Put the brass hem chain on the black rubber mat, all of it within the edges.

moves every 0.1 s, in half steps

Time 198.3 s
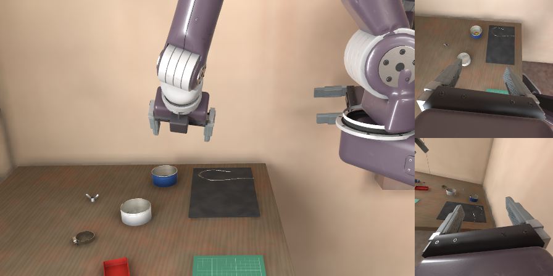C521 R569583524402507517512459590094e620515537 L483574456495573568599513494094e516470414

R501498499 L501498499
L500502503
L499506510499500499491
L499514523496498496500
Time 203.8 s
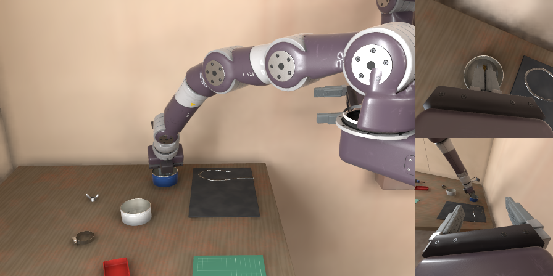C521 R569583524402507517512459590094e620515536 L464639533490584553598500518006e507544467

hold
hold
hold
L502492494
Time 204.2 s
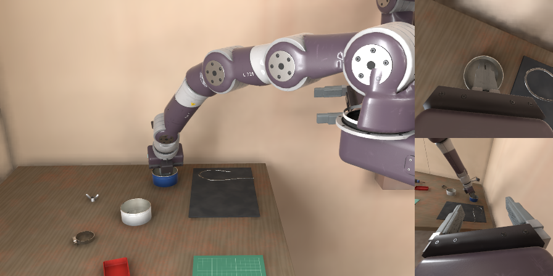C521 R569583524402507517512459590094e620515536 L464639533490584553598501518001e507544467

L502476494
L503450497
L503426497
L507408495501500499500
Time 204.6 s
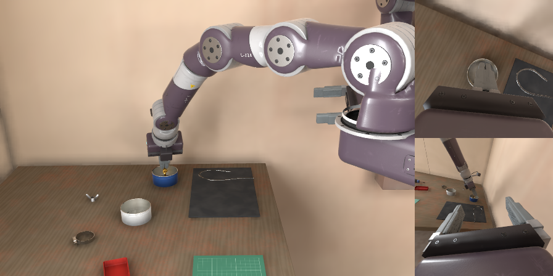C521 R569583524402507517512459590094e620515536 L464627533489584553598501519001e506533468

L507400495
L508398494501500499500
L509396492503500500500
L508396494
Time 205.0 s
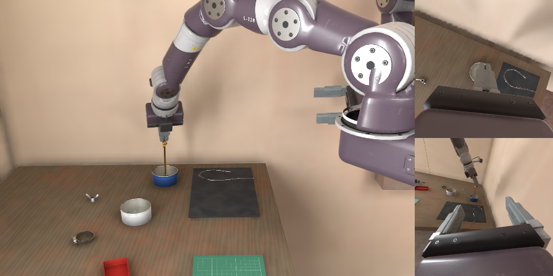C521 R569583524402507517512459590094e620515536 L465605532489583555598500519001e508512466

L508398494501502499500
L508406494503502500500
L505416494
L505440494501500499500
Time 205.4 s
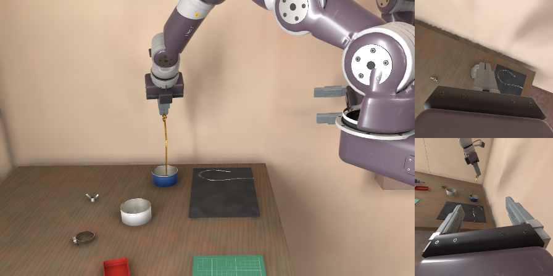C521 R569583524402507517512459590094e620515536 L466586532489582556598500519001e511496462

L504464496
L503482497
hold
hold
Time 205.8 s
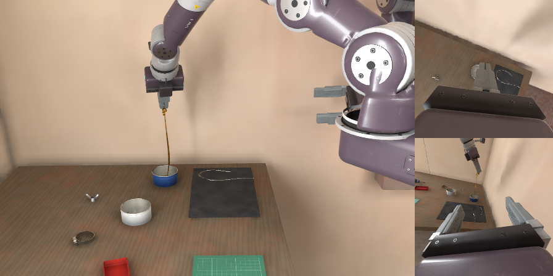C521 R569583524402507517512459590094e620515536 L466583531489582556598500519001e512493461

hold
hold
hold
hold
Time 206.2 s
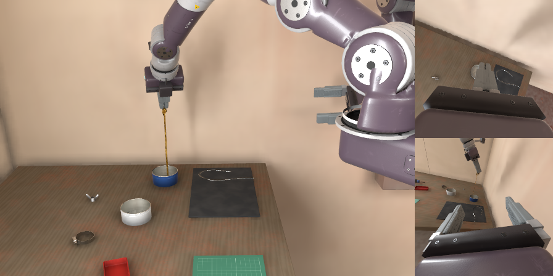C521 R569583524402507517512459590094e620515536 L466583531489582556598500519001e512493461

hold
hold
hold
hold
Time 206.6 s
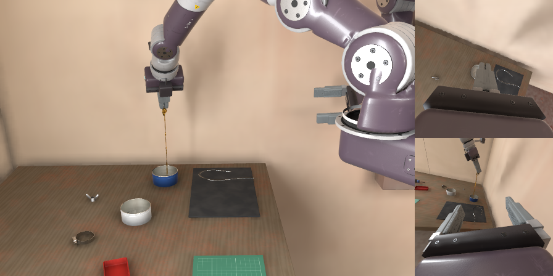C521 R569583524402507517512459590094e620515536 L466583531490582556598500519001e512493461

hold
hold
hold
hold
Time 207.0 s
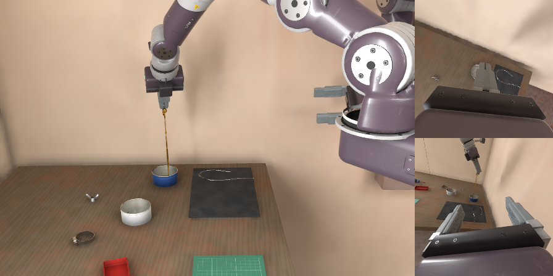C521 R569583524402507517512459590094e620515536 L466583531490582556598500519001e512493461

hold
hold
hold
hold
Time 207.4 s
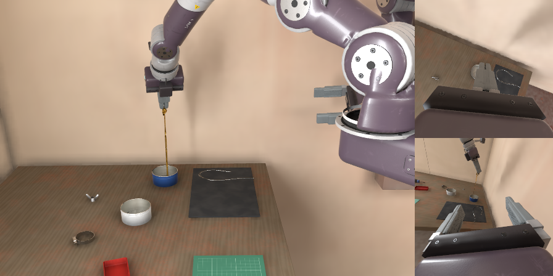C521 R569583524402507517512459590094e620515536 L466583531490582556598500519001e512493461

hold
hold
hold
hold
